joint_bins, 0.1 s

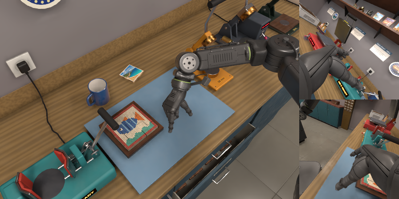R joints 77 68 -83 98 124 -68 -34, 447 -241 1015, -37 17 -91, 45 89 -2, 60, tips 13 -11 103, 13 87 104, 6 36 62, -8 34 55, -18 33 50. L joints -4 16 24 143 50 -54 72, 456 240 1162, 60 -80 -3, -80 -59 -8, 81, tips 13 10 103, 18 -89 104, 3 -89 105, -11 -90 102, -24 -88 86. Torso joints 763. Base. Camera 375 203 1700, 23 -57 -79, -93 -37 -1

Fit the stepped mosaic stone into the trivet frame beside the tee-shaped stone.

128 128 128 129 128 128 128 191 128 128 128 128 128 128 128 128 128 128 128 128 128 128 128 128 128 128 128 128 128 128 255 128 128 128 128 128 128 128 128 128 128 128 128 128 128 128 128 128 128 128
